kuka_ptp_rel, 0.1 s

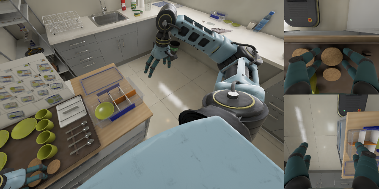R joints 62 75 -45 118 -88 109 130, 399 -331 231, 0 0 -100, 0 100 0, 112, tips 19 -66 131, 19 66 131, -19 66 131, -19 -66 131. L joints 62 98 -92 125 -105 64 120, 309 401 20, 0 0 -100, 0 100 0, 55, tips 19 36 131, 19 -36 131, -19 -36 131, -19 36 131. Torso joints 710. Base. Camera 111 -39 578, 46 -31 -83, -55 -83 0

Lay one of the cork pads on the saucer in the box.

L: PTP_REL {A1 -0.02, A2 -0.21, A3 -0.01, A4 -0.24, A5 0.00, A6 -0.04, A7 -0.03}
L: GRIP(38.2)
L: SET_thumb({thumb_x 0.0, thumb_y -12.3, thumb_z 0.0})
L: SET_index({index_x 0.0, index_y 12.4, index_z 0.0})
L: SET_middle({middle_x 0.0, middle_y 12.8, middle_z -0.3})
L: SET_ring({ring_x 0.0, ring_y -11.7, ring_z -0.3})
